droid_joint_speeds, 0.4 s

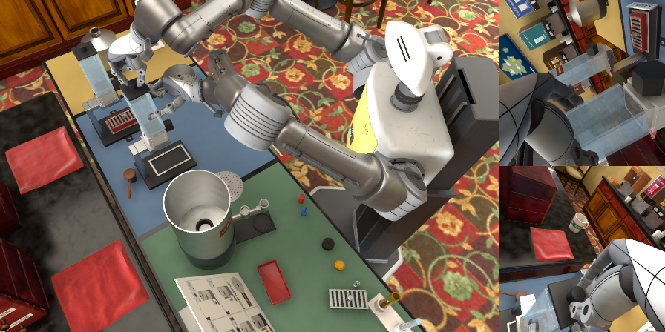R joints 111 37 -74 78 78 -88 71, 752 -31 415, 0 0 -100, 99 -14 0, 7, tips 16 35 133, 17 68 135, 7 48 67, -11 47 60. L joints 123 25 -107 91 -141 69 -148, 743 -38 302, 79 58 -21, -59 81 1, 55, tips 13 -15 134, 26 -86 135, 7 -86 136, -11 -47 60. Torso joints 594. Base. Camera 411 625 1076, 3 -53 -85, -100 -6 0

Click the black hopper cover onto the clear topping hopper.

[0.00, 0.00, 0.00, 0.00, 0.00, 0.00, 0.00, 1.00, 0.000, 0.000, 0.000, 0.000, 0.000, 0.000, 0.000, 0.000, 0.000, 0.000, 0.000, 0.000, 0.01, -0.08, -0.08, 0.05, -0.18, 0.14, 0.09, 0.61, 0.000, 0.000, 0.000, 0.000, 0.000, 0.000, 0.000, 0.000, 0.000, 0.000, 0.000, 0.000, 0.000, 0.000, 0.000, 0.000]
